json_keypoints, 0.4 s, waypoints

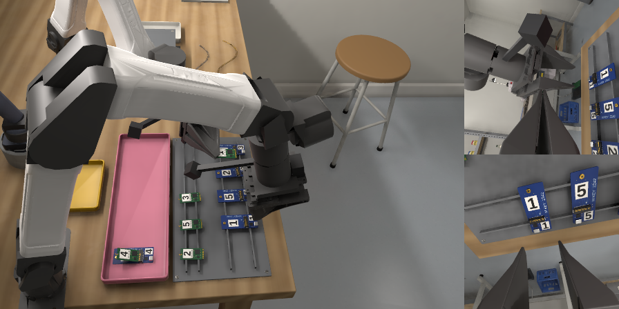R 431 -239 864, 25 -2 -97, 9 100 0, 41. L 364 -158 930, 58 -81 -6, -9 1 -100, 1. Camera 271 -613 1466, 18 63 -76, 98 -18 8
{"right": {"points": [400.3, -236.2, 980.5, 427.8, -269.4, 864.5, 433.3, -208.9, 864.4]}, "left": {"points": [294.0, -60.9, 937.2, 362.8, -158.3, 919.9, 364.6, -158.4, 940.9]}}

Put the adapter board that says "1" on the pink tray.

{"right": {"points": [402.7, -236.0, 947.5, 431.6, -269.4, 831.8, 437.0, -208.9, 831.7]}, "left": {"points": [297.7, -38.0, 938.8, 368.2, -134.2, 921.9, 370.0, -134.2, 941.8]}}
